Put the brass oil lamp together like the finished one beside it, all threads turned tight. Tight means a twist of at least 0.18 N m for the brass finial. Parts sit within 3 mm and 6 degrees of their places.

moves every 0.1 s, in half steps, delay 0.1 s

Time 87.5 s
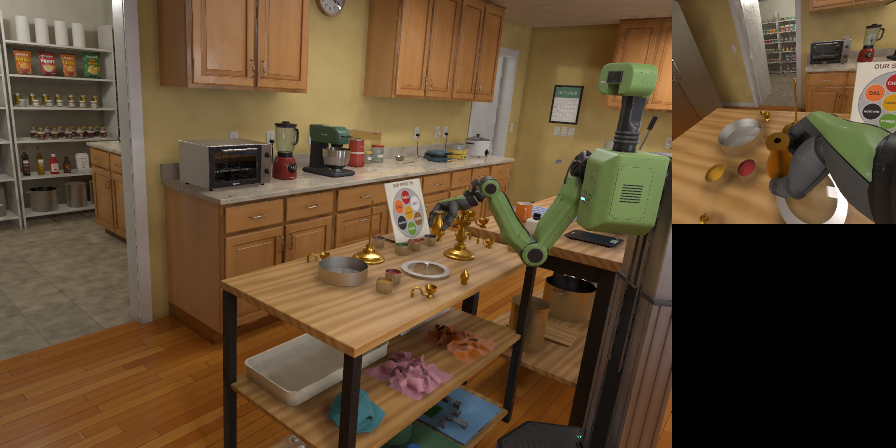C515 R593604666456580458431500572036t515520624i524570626m506571625r490543556e683623665

B517501520
R511494502
R510494503
hold
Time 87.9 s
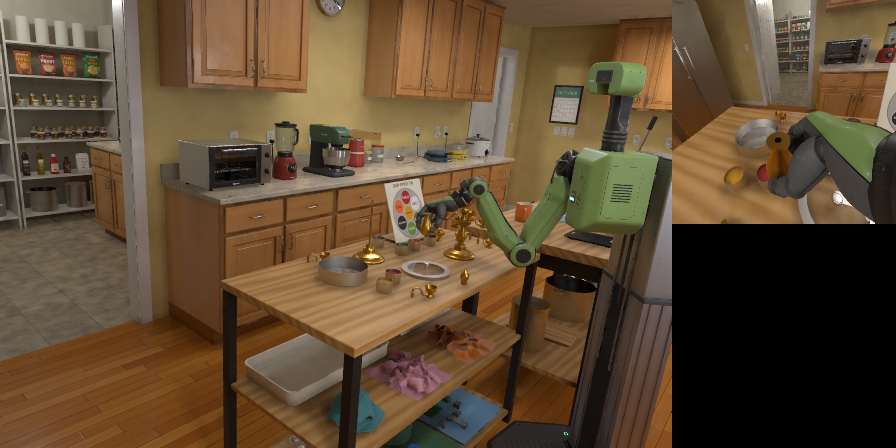C515 R584604660458580456427500569036t517519625i523570625m506570625r490543556e670623663

Rt501520495m500491497
hold
hold
hold
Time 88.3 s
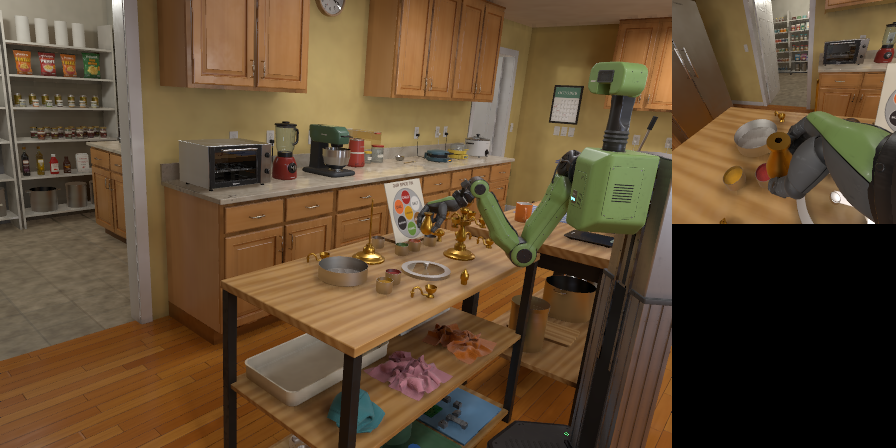C515 R585604660458580456428500569036t517519624i523570625m506570625r490543556e671623663

hold
R483474520496510501500
R464450545494520502500
R454438565495524504500
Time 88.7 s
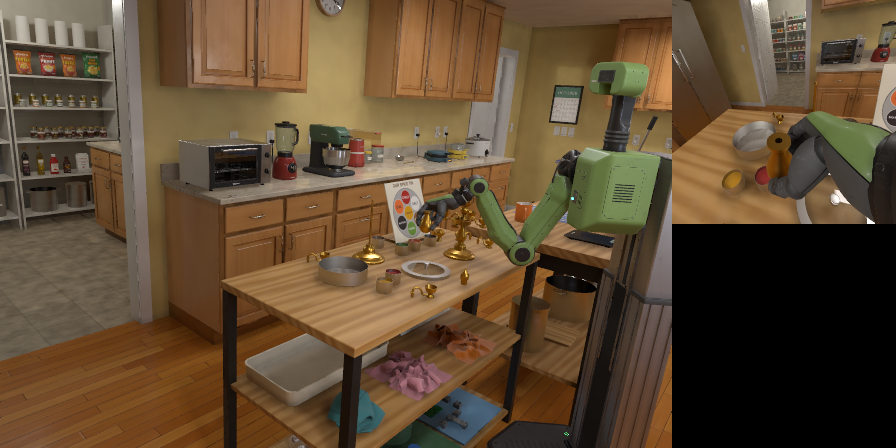C515 R583601662456579457431501572036t516519624i523570625m506570625r490543556e669622664

R457444575500524503500
R461448584504524505500t501520496
R462454589504524505500
R463460593505524504500
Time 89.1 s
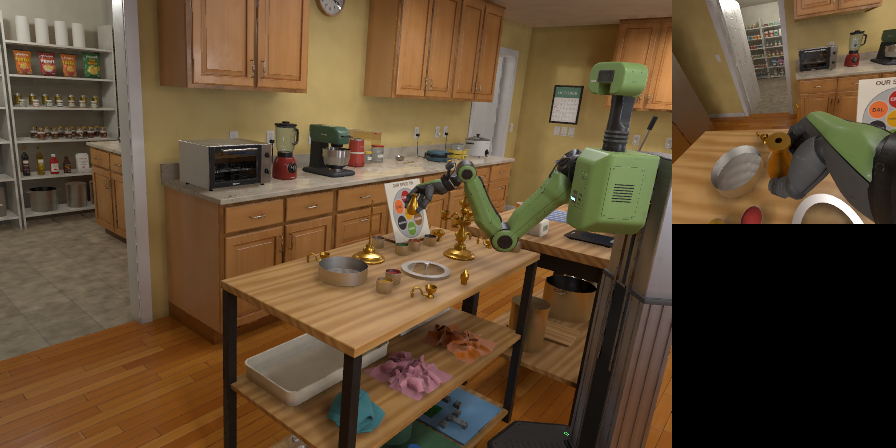C515 R573590678447577465444499583036t516519624i523570625m506570625r490543556e658614676

R463464593505522504500
R462468596504520502500
R462474596503520500500
R461480597500520497500
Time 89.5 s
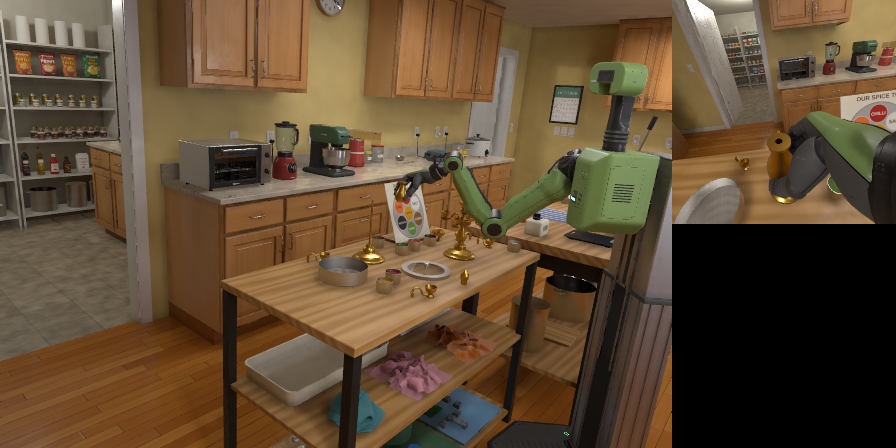C515 R564583698442577475457496590036t516519624i523570625m506570625r490543556e652605688

R459488596499520496500
R459496586496516495500
R465502569495514494500
R480502540496508495500
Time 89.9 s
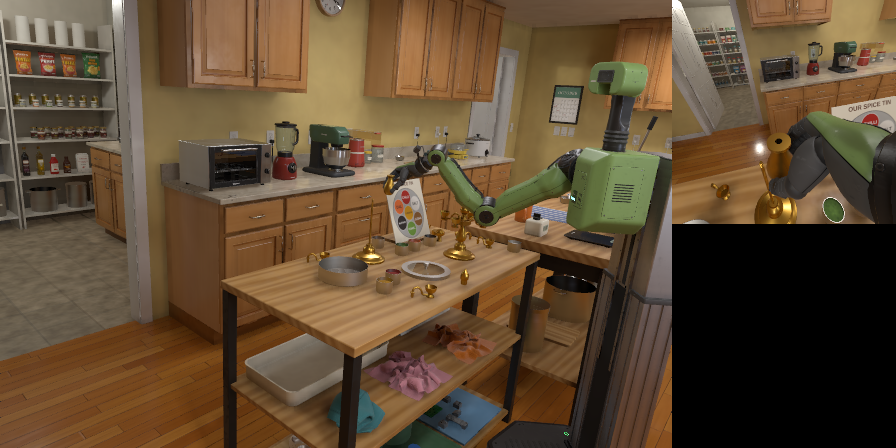C515 R554582718442580482470500595036t516519624i523570625m506570625r490543556e646593696

R494500515
hold
hold
hold
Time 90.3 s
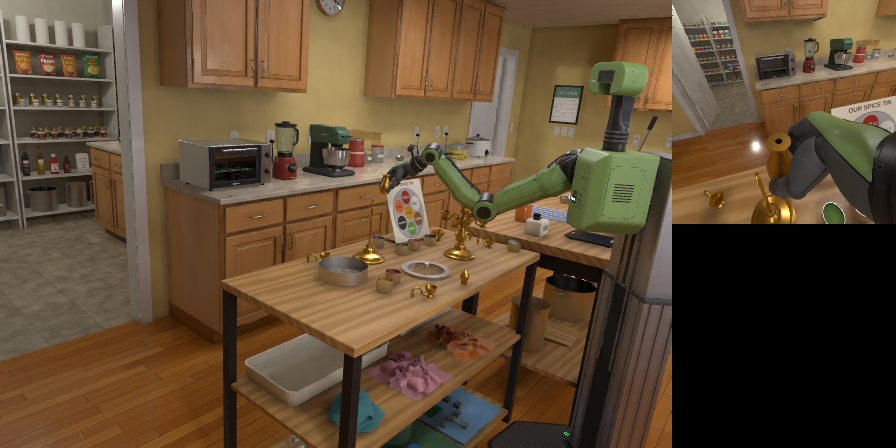C515 R553582720443580482471501596036t516519624i523570625m506570625r490543556e645592696

hold
R502498499
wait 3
R476500491502492499500
R450500483500486497500
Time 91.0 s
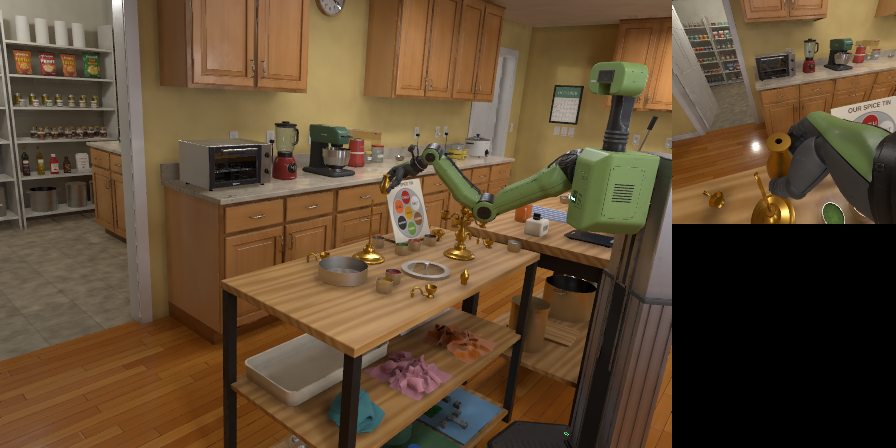C515 R553582720443580482471501596036t516519624i523570625m506570625r490543556e645592697

R443500481500486497500
R455502484500488497500
R473506490502492499500
R484508495
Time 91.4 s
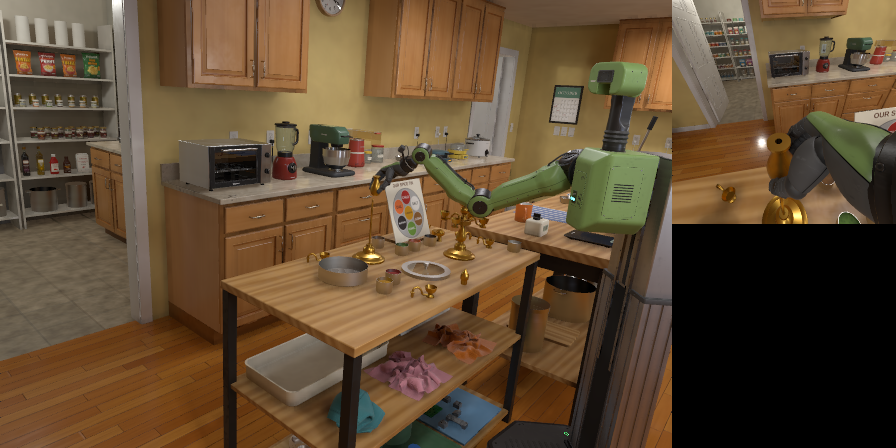C515 R543583716447581477462501592036t516519624i523570625m506570625r490543556e640587692

R493512498500498500500
R498512497
R500512497
R502512499
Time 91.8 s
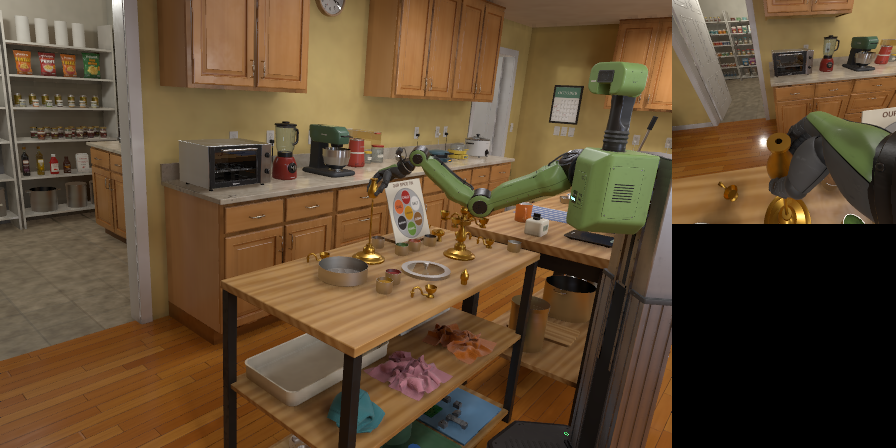C515 R541586715447582476460501592036t515519624i523570625m506570625r490543556e639586691

R503512500
R501510502
R500506500
Rt501521495i499491498
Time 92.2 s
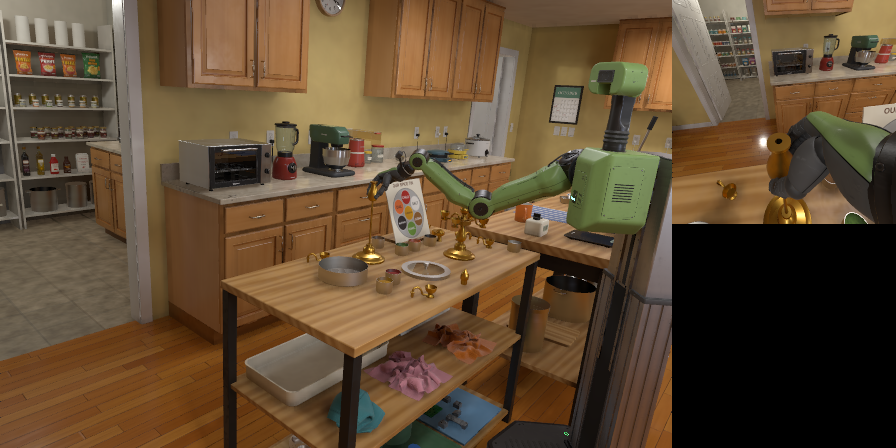C515 R541589716447582476461501592036t515519624i523570625m506570625r490543556e640588691

R502498499
hold
hold
hold
hold
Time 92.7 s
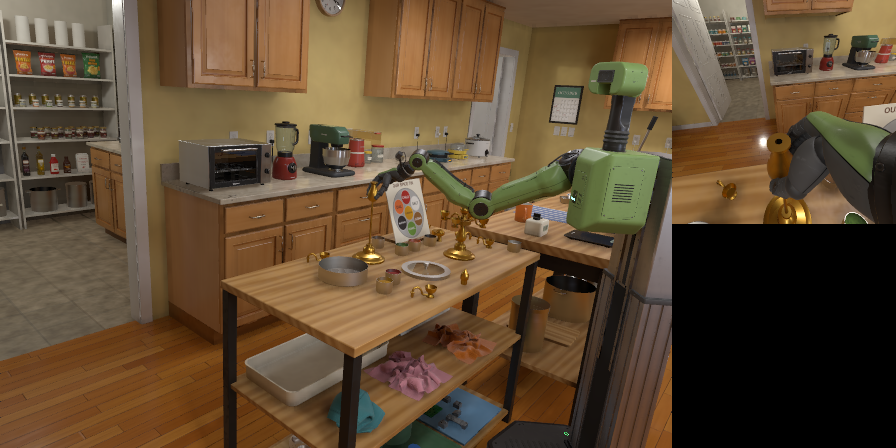C515 R541589716447582476461501592036t515519624i524570625m506571625r490543556e640588691

R502496499
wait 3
R502524499
R502552499
R502574499
R500578500500498500500
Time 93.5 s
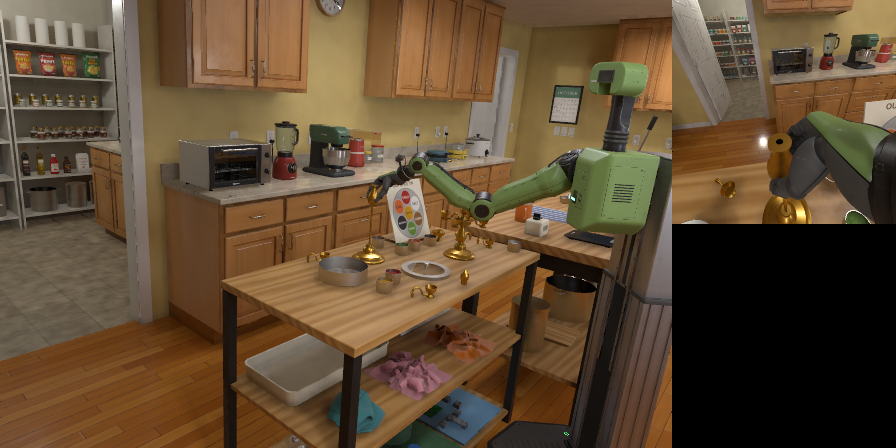C515 R542594715447582477461501592036t515519624i524570625m506571625r490543556e641591691

R500582500t503520496
R502582499
R502582499500498500500
R502582499
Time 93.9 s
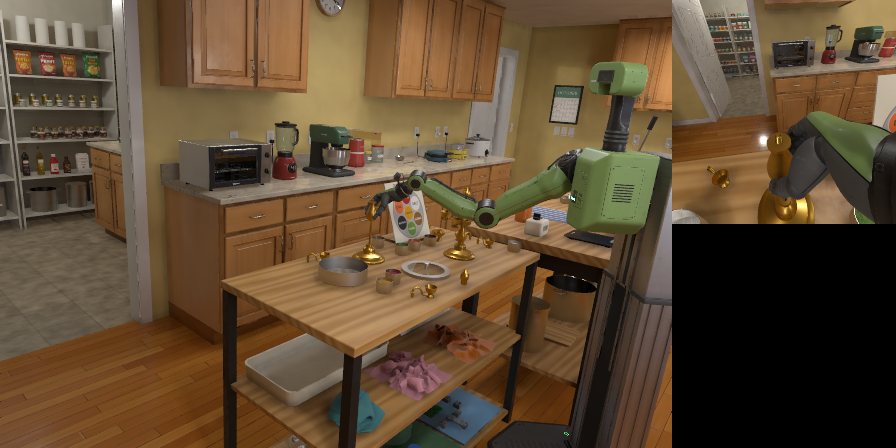C515 R541611716448582476460501592036t515519624i524570625m506571625r490543556e646597690

R502574499501496502500
R502562499
R500546500
R500534500
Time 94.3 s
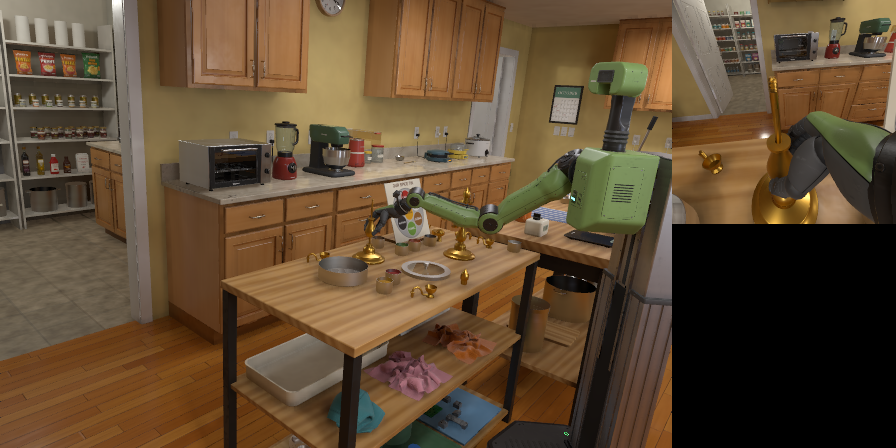C515 R541626715448581475458500591036t515519624i524570625m506571625r490543556e649601689

R502524499500500500500
R502518499
R503510500
R500502500
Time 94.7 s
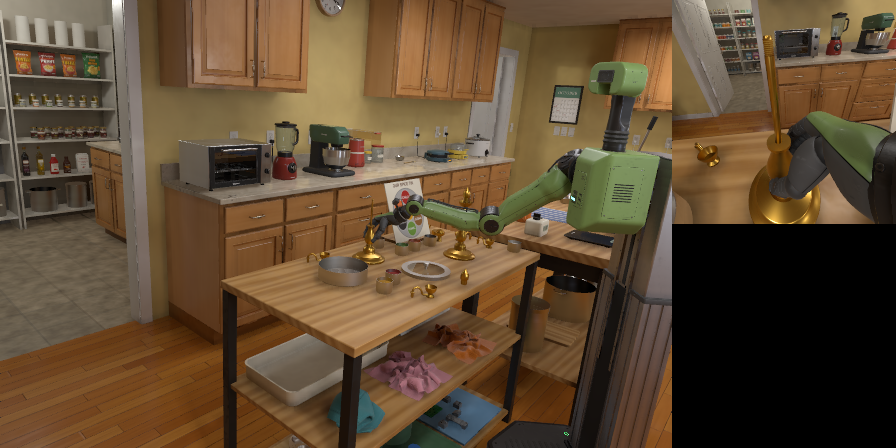C515 R541633715448581474457501590036t516519624i524570625m506571625r490543556e650602688

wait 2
R500502500t501516497i499493499m499493498
Rt500505499i500498499m500498499
Rt500499500i500501500m500501500
Rt500498500i500502500m501502500
R500502500t500497500i500503500m500503500
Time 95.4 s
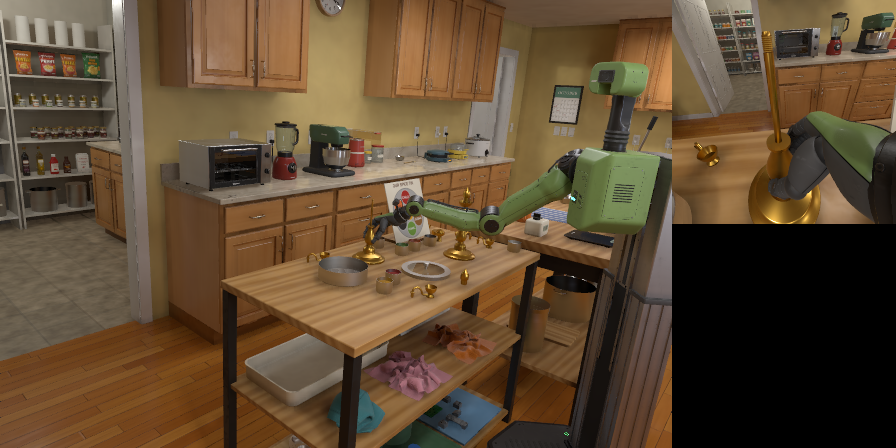C515 R542633715448581475457501590039t516518624i524572625m506572625r490543556e650602688

Rt500496500i500504500m500504500
Rt500491500i500511500m500511500r500498504
Rt499493500m500510500r500499505
Rt499496500r500499505
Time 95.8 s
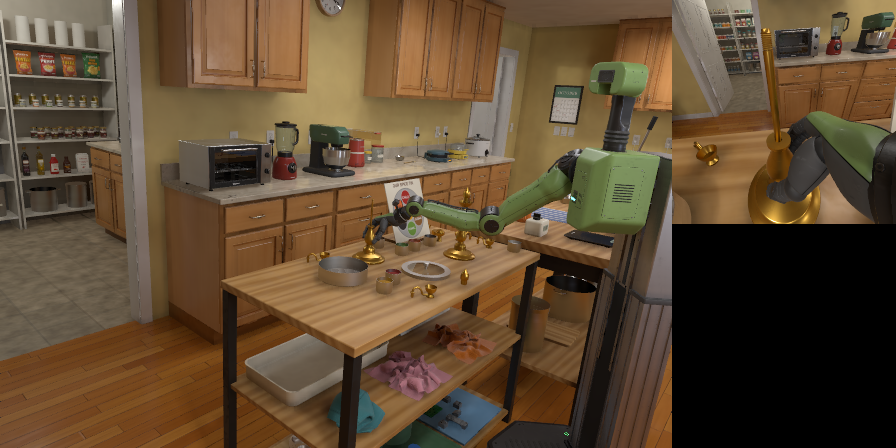C515 R542633715448581474457501590054t516511625i524580625m507580625r490542558e650602688

Rr500499505
Ri500501500r500499505
hold
hold
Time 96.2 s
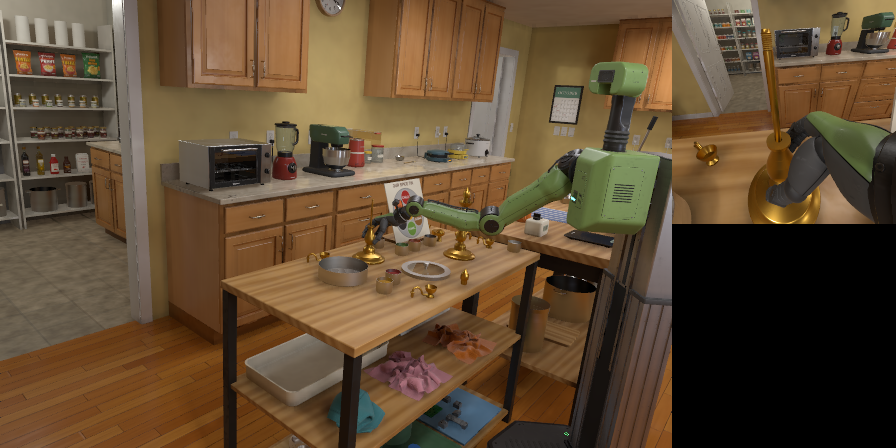C515 R542633715448581474457501590060t515509625i524584625m507584625r490541565e650602688

hold
R500498500
R507484502
R518468507500504500500
R536462515500508500500
R547468520500512500500
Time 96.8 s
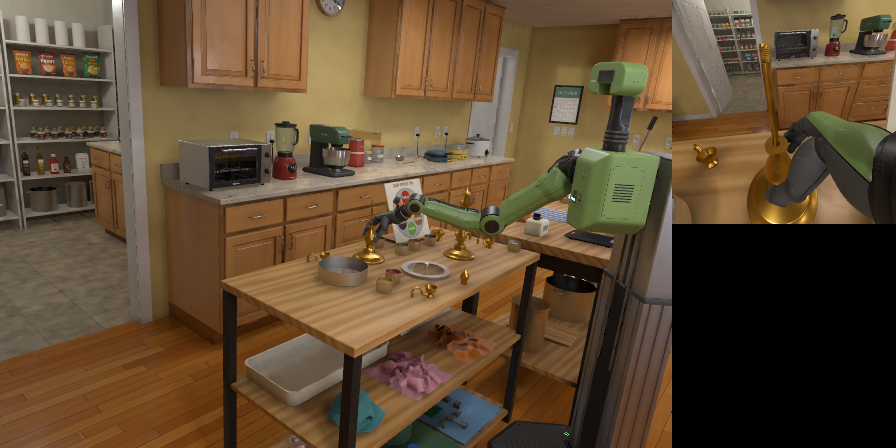C515 R544629717447581476459501591060t515509625i524584625m507584625r490541566e652604690

R535482514
hold
R499500498
hold
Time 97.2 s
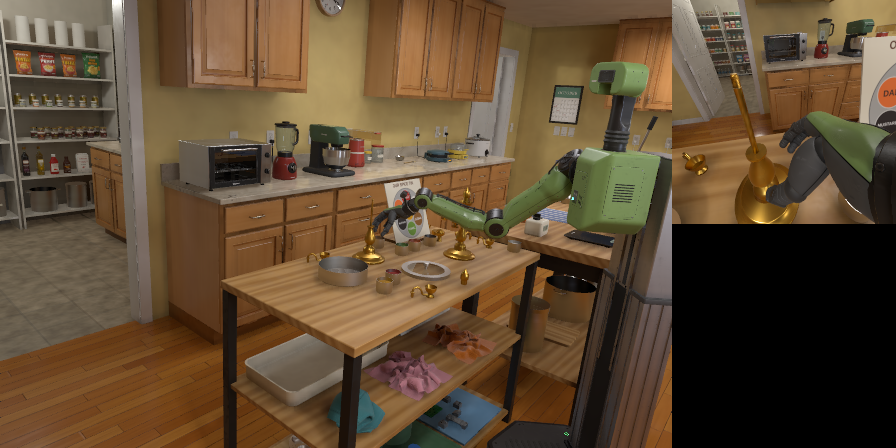C515 R550626719446581478463500593060t515509625i524584625m507584625r490541566e656606692

hold
hold
hold
hold
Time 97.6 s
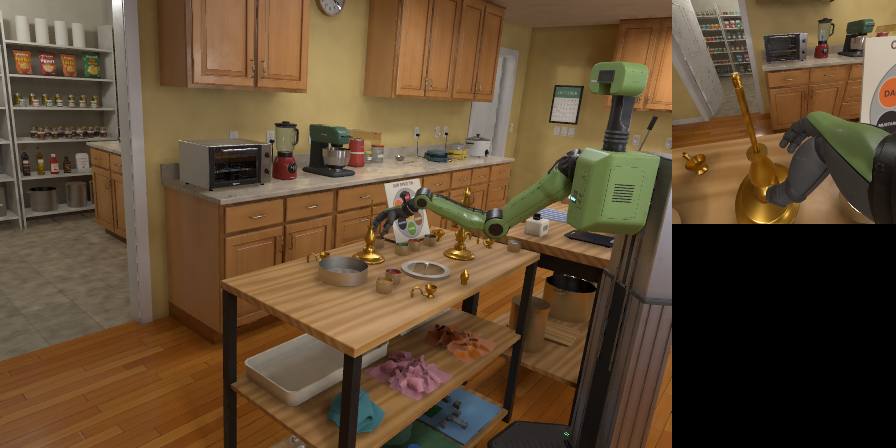C515 R549626719446581478463501593060t515509625i524584625m507584625r490541566e656606692

hold
hold
R515464504499504488500t500496500i500505500m500505500
R530428510499508476500t500491500i500509500m500509500
R539404518502506469500t500492500
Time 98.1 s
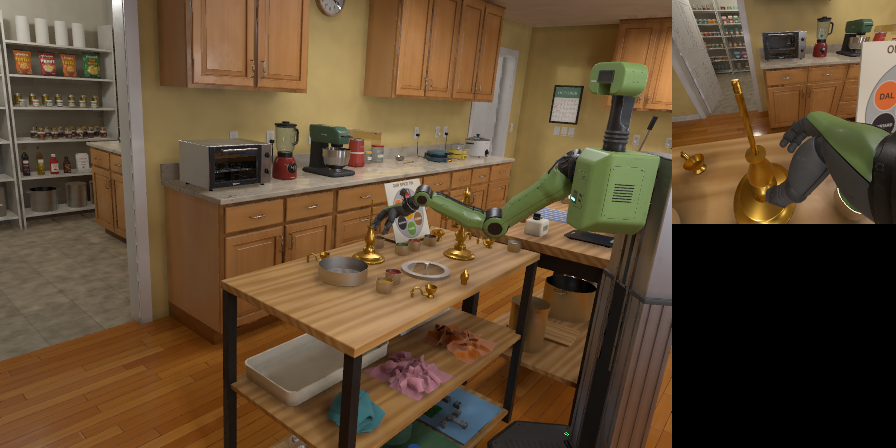C515 R551622720450584479465503594065t515507625i524587625m507587625r490541566e655605692

R544404525502504466500
R541406534505498466500
R535408546509492468500
R526414561511486472500
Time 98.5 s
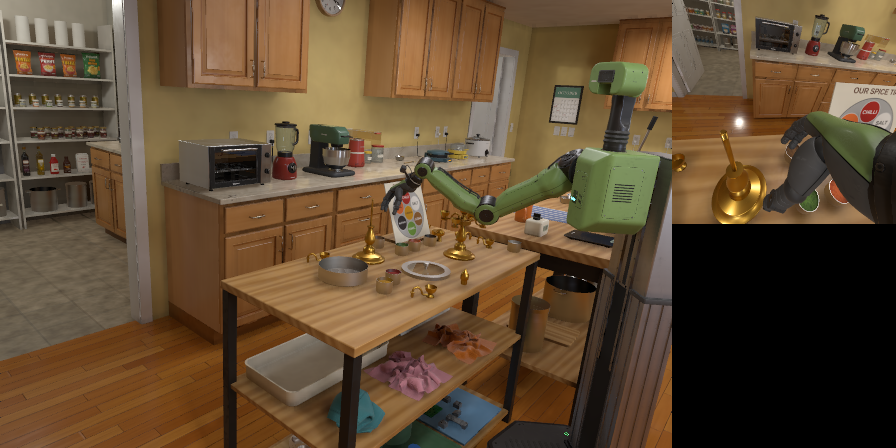C515 R560603726470594482467508594078t515500625i524593625m507593625r490541566e648594697

R516420571512482479500
R508424574514482485500
R504424575514484492500
R503416570512488499500
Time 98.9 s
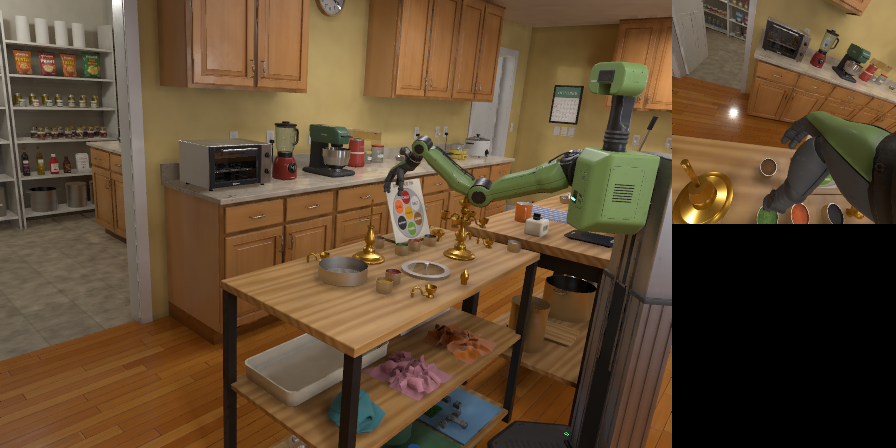C515 R563587740485598487457505590078t515500625i524593625m507593625r490541566e642579703

R503412560508492504500
R506404545504498509500
R512400529501504512500
R518396514496510515500
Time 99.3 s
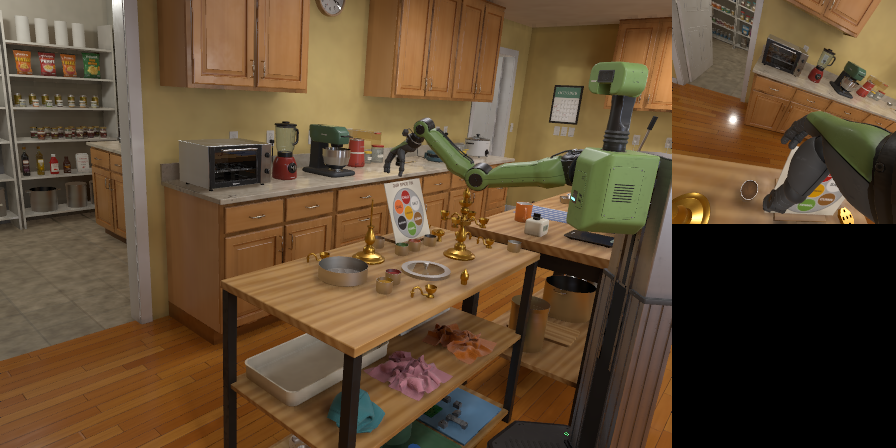C515 R564568752482598491453499588078t515500625i524593625m507593625r490541566e640565708

R524396502494512515500
R527408492491512514500
R524426489491512512500
R516458491495508506500
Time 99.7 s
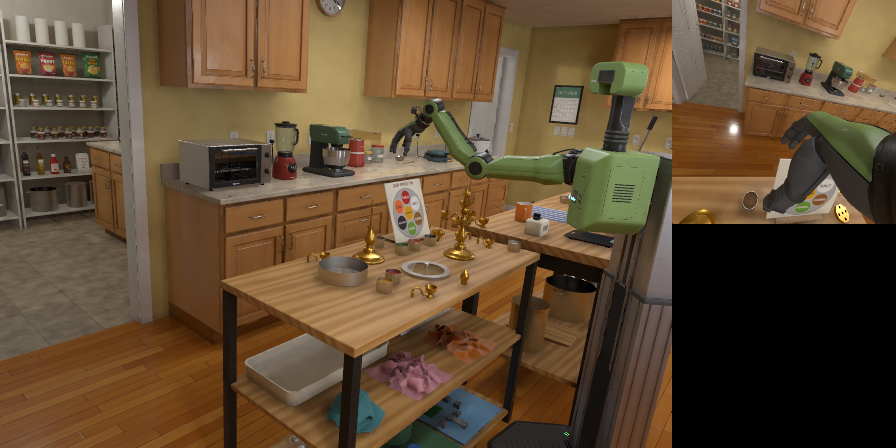C515 R568548752471595488460499592078t515500625i524593625m507593625r490541566e639555710

hold
R499500498500500500500
hold
hold
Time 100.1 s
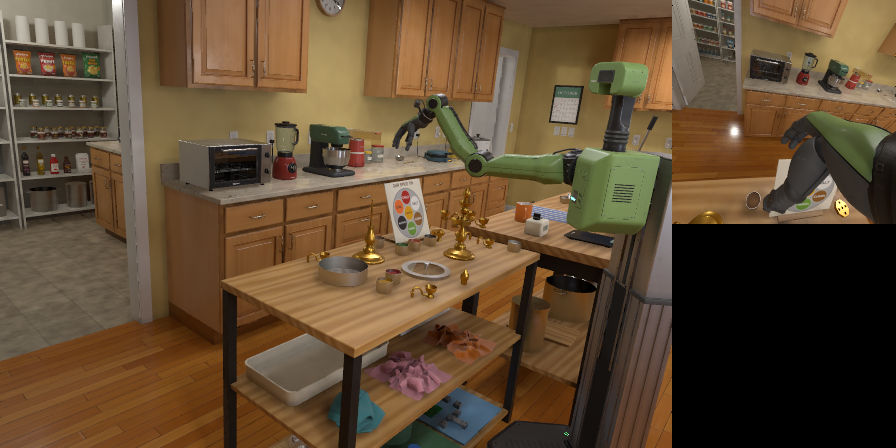C515 R570544751469594488463500593078t515500625i524593625m507593625r490541566e639553711

hold
B500500502
B500500508
B500500518
B500500530
R496500495 B500500539
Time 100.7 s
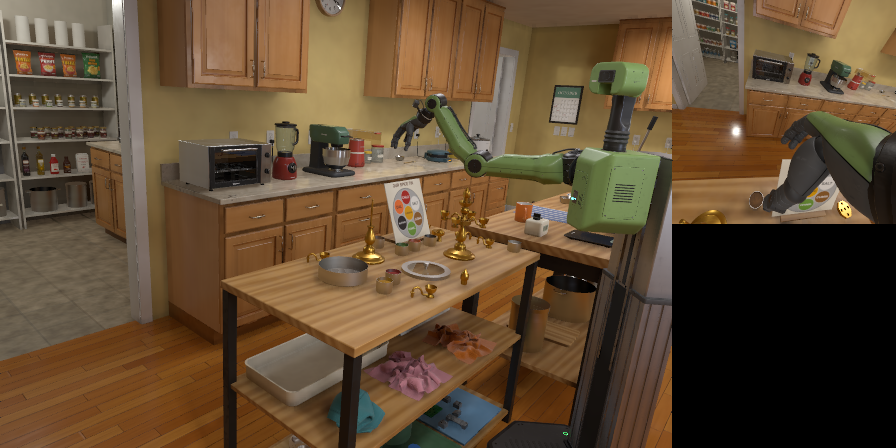C515 R567544748469594487460500592078t515500625i524593625m507593625r490541566e637553709

B500500548
B500500556
R500500497 B500500563
B499500569
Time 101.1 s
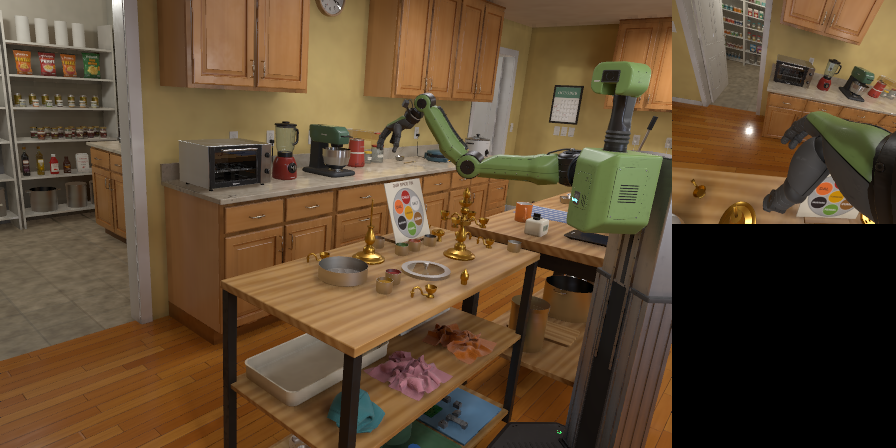C515 R550544726471594483449500586078t515500625i524593625m507593625r490541566e625553697

B499500575
R500500497500500500500 B499500580
B499500583
B499500585
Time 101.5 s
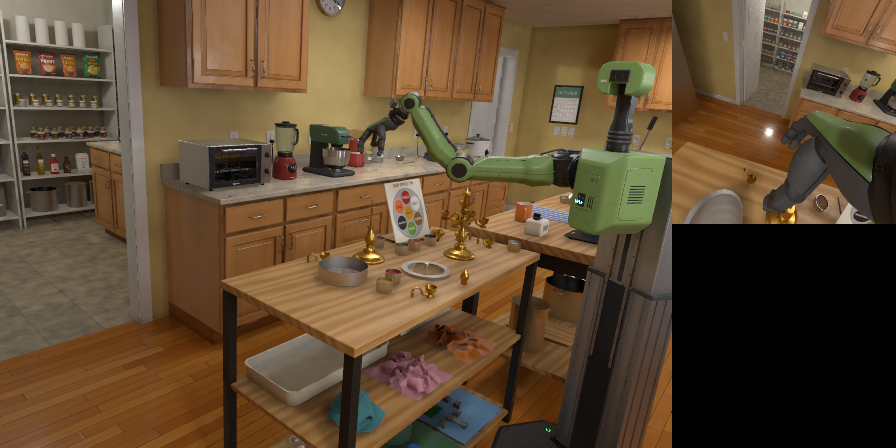C515 R531545688476594477432500573078t515500625i524593625m507593625r490541566e610553675

B499500586
B499500585
B499500584
B499500582
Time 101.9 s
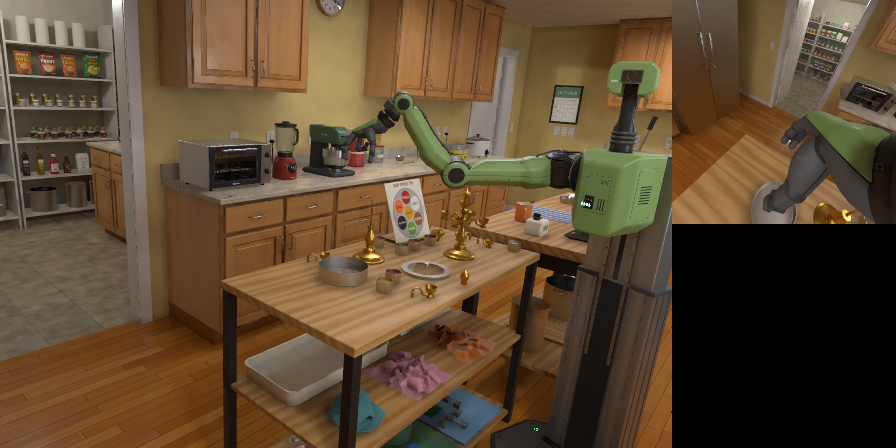C515 R519545639482594472416500555078t515500625i524593625m507593625r490541566e599553646

B499500577
B499501571
B499501565
B499501559
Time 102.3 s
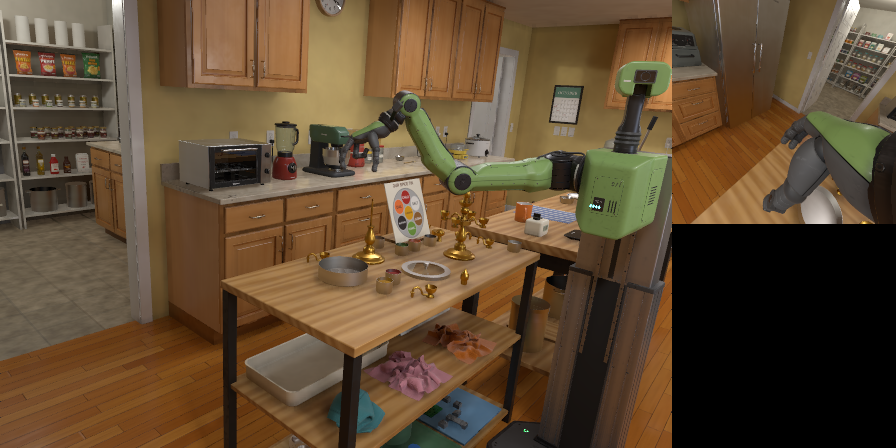C515 R519545594489594469406500535078t515500625i524593625m507593625r490541566e595553619

R500498503 B499501551
B499501541
B499501532
R500498503 B499501522
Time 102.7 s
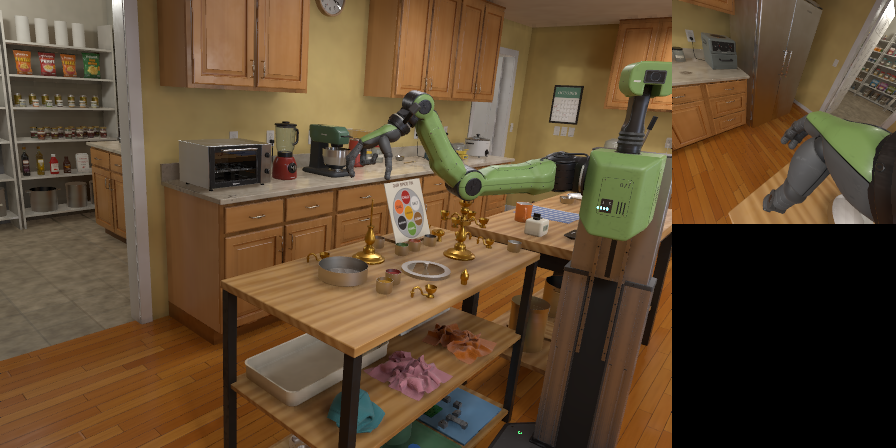C515 R524545564493594467402500520078t515500625i524593625m507593625r490541566e596553600

B499501512
R498498504 B495501504
B483501500
R501498504 B467501501
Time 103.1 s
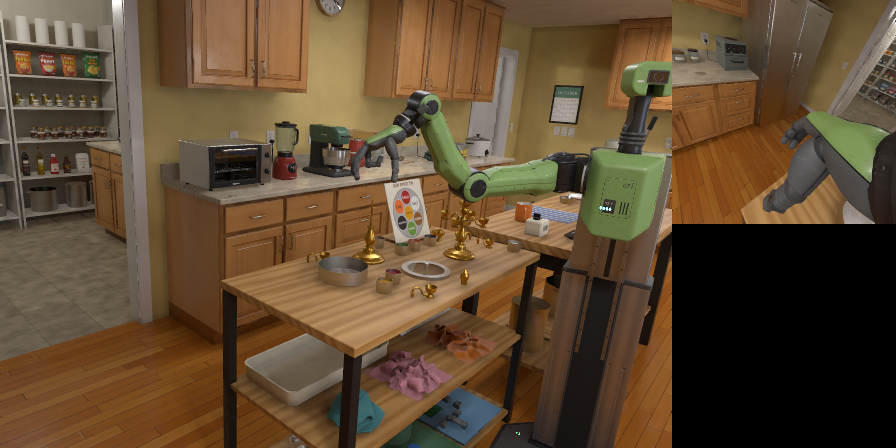C515 R527545557495594467401500516078t515500625i524593625m507593625r490541566e597553596

B454500508
R512490509498500501500 B448499512
R508494501 B450499511
B460499509
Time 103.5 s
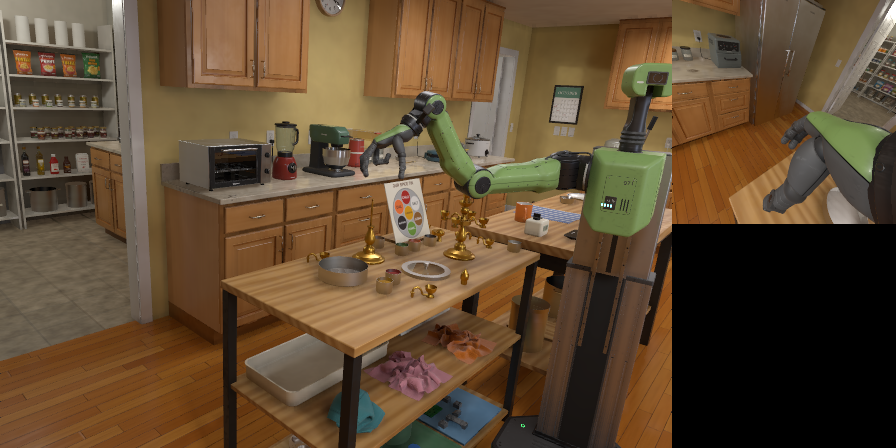C515 R536544574494594467402500518078t515500625i524593625m507593625r490541566e607553611

B477499508
B493499506
B501499497
B502499484
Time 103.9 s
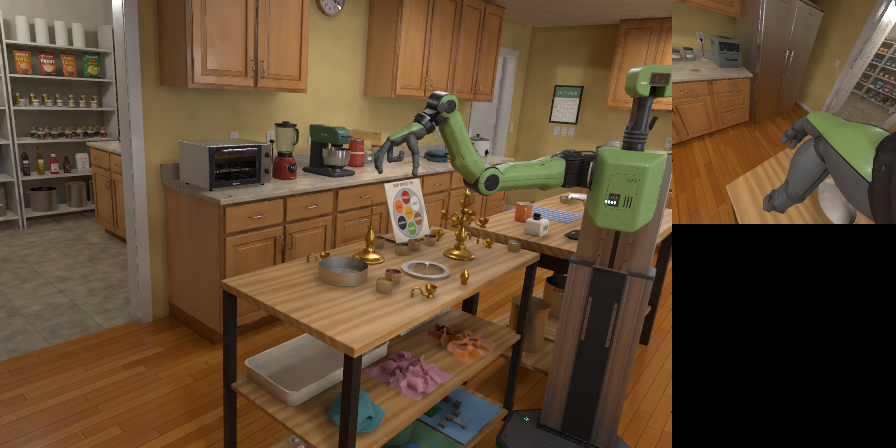C515 R544544581494594467401500516078t515500625i524593625m507593625r490541566e614553618

B500499473
R502496513 B500499466
R501496512 B499499459
B500499453
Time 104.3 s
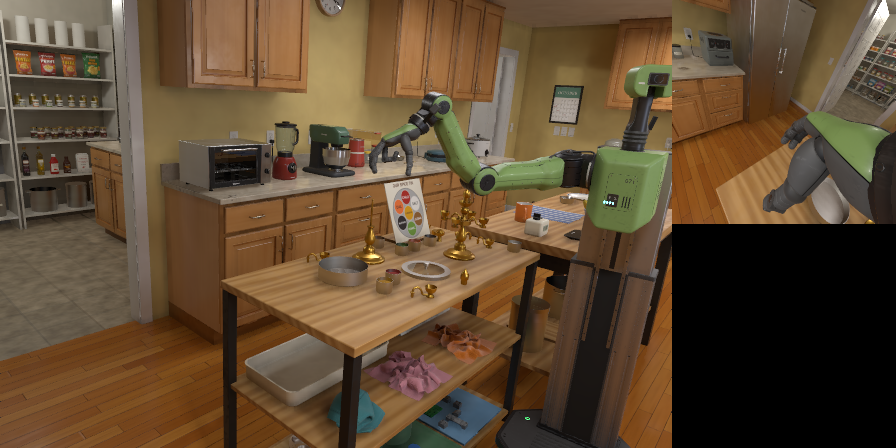C515 R540545591493594468402500522078t515500625i524593625m507593625r490541566e613553625

B500499447
R500500500500500500500 B501499441
B500499435
B500499429
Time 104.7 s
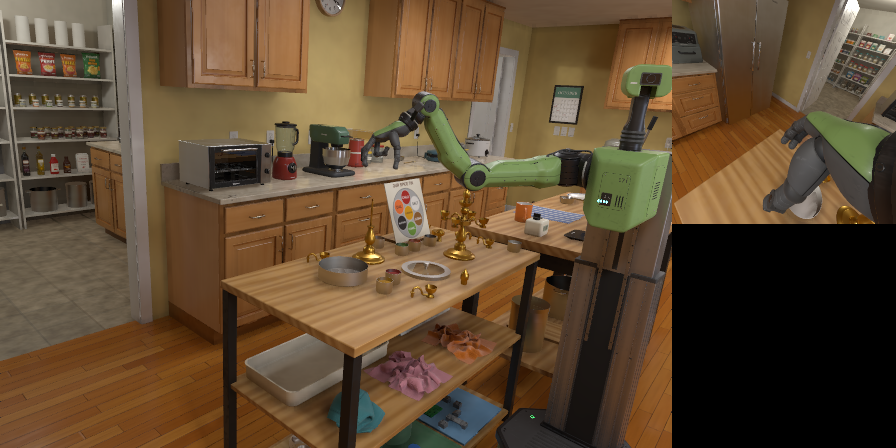C515 R535545620488594469407500536078t515500625i524593625m507593625r490541566e612553644

R501498502 B500499425
B500499421
B500499418
R501500502 B500499415
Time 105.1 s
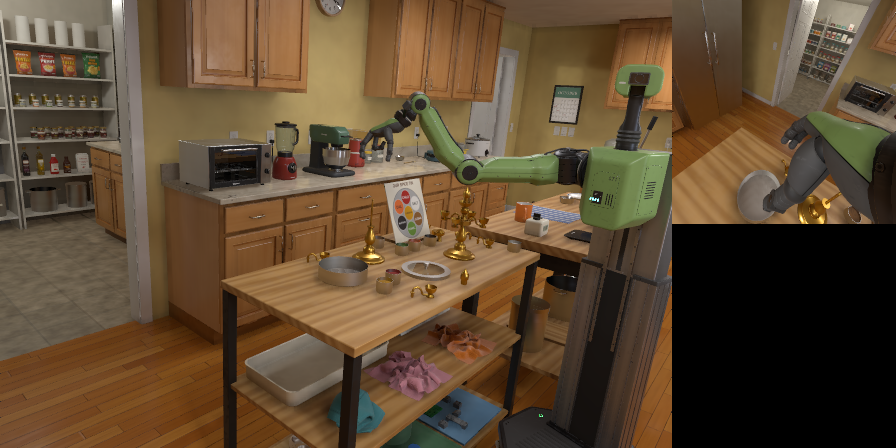C515 R536545664482594472417500555078t515500625i524593625m507593625r490541566e616553670

B501499413
B500499411
B500499411
B500499412
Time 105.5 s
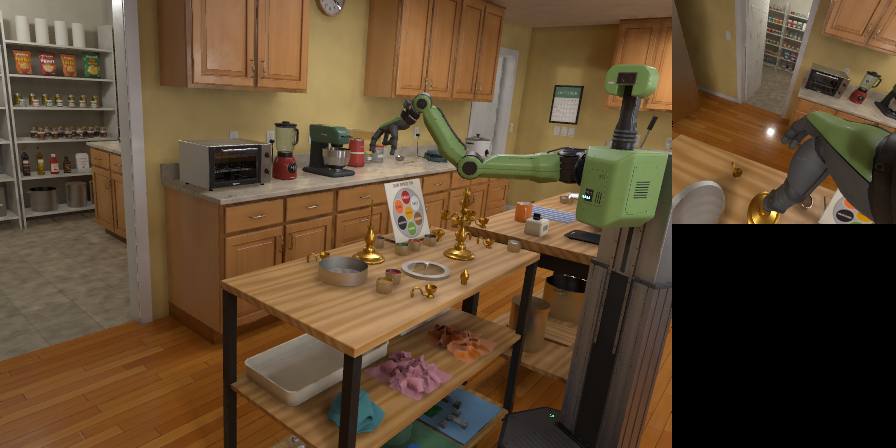C515 R548545713476594478433500574078t515500625i524593625m507593625r490541566e627553699

B500499413
B500499414
B500499417
B500499420
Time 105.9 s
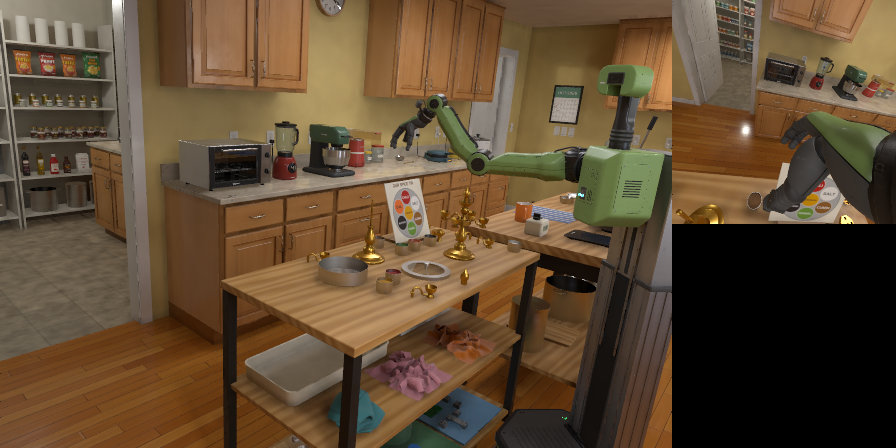C515 R572545757471594484453500588078t515500625i524593625m507593625r490541566e646553724

B500499425
B500499429
R500500497 B499499434
B499499440
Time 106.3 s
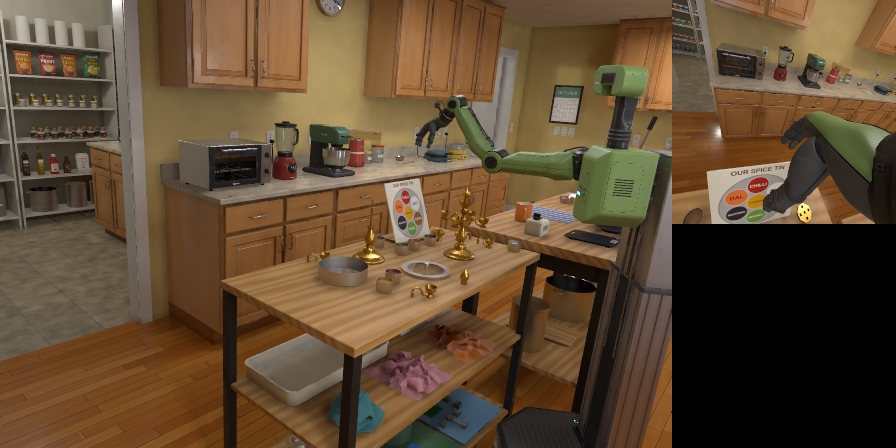C515 R602544791468594491474500596078t515500625i524593625m507593625r490541566e667553742

B499499446
R500498497 B500499453
R498500497 B500499461
B500499469
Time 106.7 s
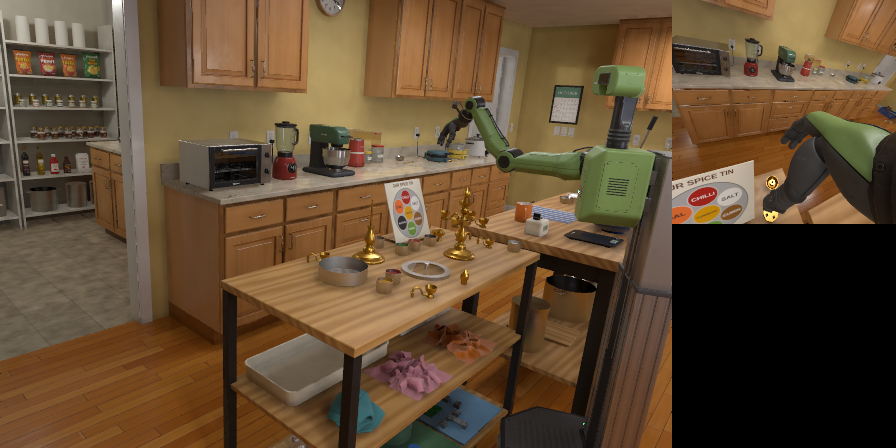C515 R628544810467594496489500599078t515500625i524593625m507593625r490541566e684553752

B499499477
R499500498 B499499484
R498500497 B500499491
hold
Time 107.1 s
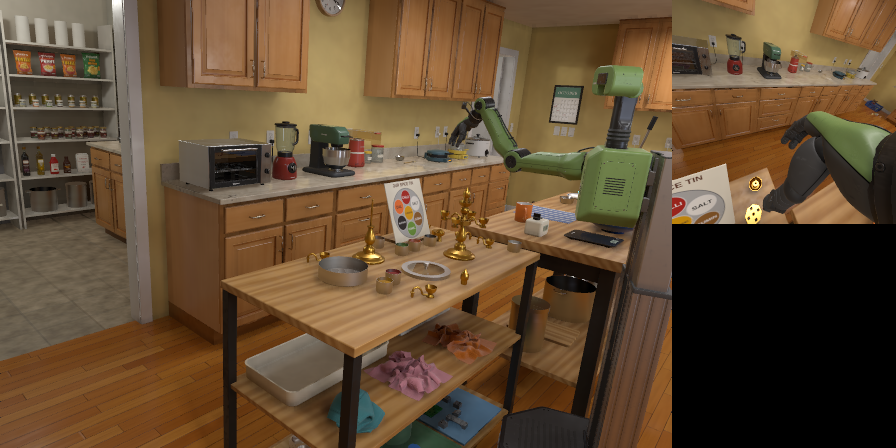C515 R641544817467594499496500600078t515500625i524593625m507593625r490541566e692553756

hold
hold
hold
hold
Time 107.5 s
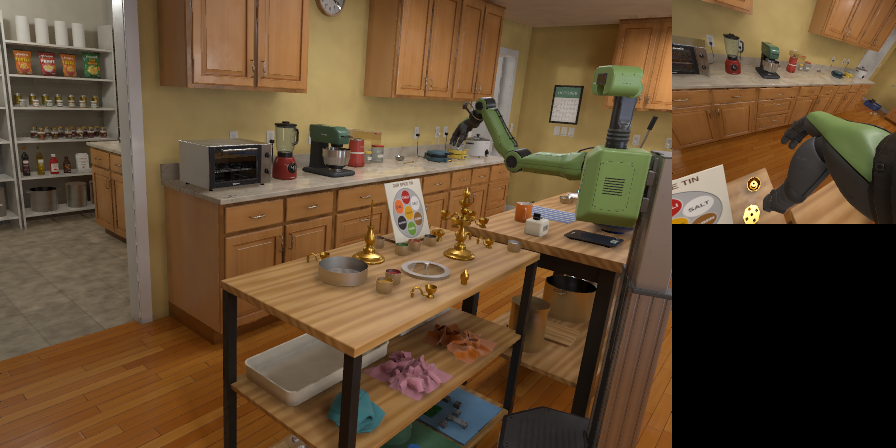C515 R641545818467594499497500600078t515500625i524593625m507593625r490541566e693553756

hold
hold
B500500500
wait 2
R496536498495500494500
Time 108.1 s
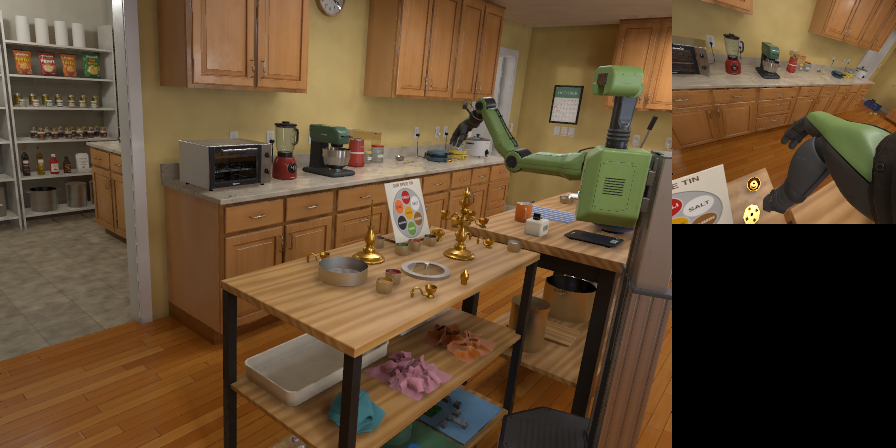C515 R641545818467594499497500600078t515500625i524593625m507593625r490541566e693553756

R489576496492498486500
R486602495490498483500
R489604496492500486500
R494606495496504488500
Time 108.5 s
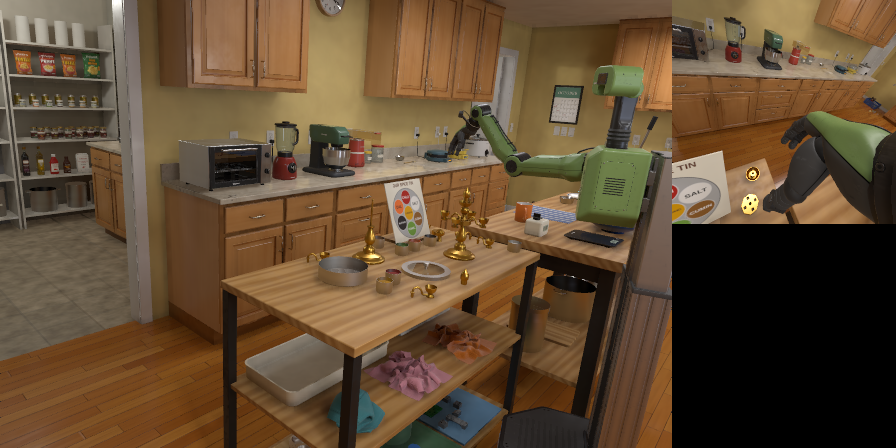C515 R640557817474596494496505600078t515500625i524593625m507593625r490541566e693558755

R496606495498506491500
R498606494504506495500
R498608494506508498500
R499608496508508501500
